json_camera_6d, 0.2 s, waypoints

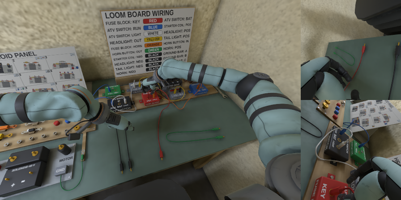R -12 -41 653, 0 59 81, -97 -20 15, 14, tips 13 21 104, 13 57 105, 5 36 62. L -105 106 457, -6 39 92, -99 -17 1, 10, tips 14 -23 90, 14 -56 91, 5 -36 63. Base. Head -16 43. Camera 545, 2 -67 -74
{"right": {"position": [-0.012, -0.041, 0.653], "rotation": [-0.250, 0.784, -0.568, -0.968, -0.201, 0.148], "gripper": 0.014, "thumb": [0.013, 0.021, 0.104], "index": [0.013, 0.057, 0.105], "middle": [0.005, 0.036, 0.062]}, "left": {"position": [-0.105, 0.106, 0.457], "rotation": [-0.162, 0.904, -0.396, -0.985, -0.171, 0.013], "gripper": 0.010, "thumb": [0.014, -0.023, 0.090], "index": [0.014, -0.056, 0.091], "middle": [0.005, -0.036, 0.063]}, "base": [0.000, 0.000, 0.000], "head": [-0.279, 0.751]}

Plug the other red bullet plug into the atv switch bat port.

{"right": {"position": [-0.011, -0.065, 0.627], "rotation": [-0.250, 0.784, -0.568, -0.968, -0.200, 0.149], "gripper": 0.013, "thumb": [0.012, 0.021, 0.105], "index": [0.012, 0.056, 0.105], "middle": [0.005, 0.037, 0.062]}, "left": {"position": [-0.018, 0.154, 0.463], "rotation": [-0.031, 0.795, -0.606, -0.998, -0.053, -0.019], "gripper": 0.010, "thumb": [0.014, -0.023, 0.090], "index": [0.015, -0.056, 0.092], "middle": [0.005, -0.036, 0.063]}, "base": [0.000, 0.000, 0.000], "head": [-0.282, 0.751]}
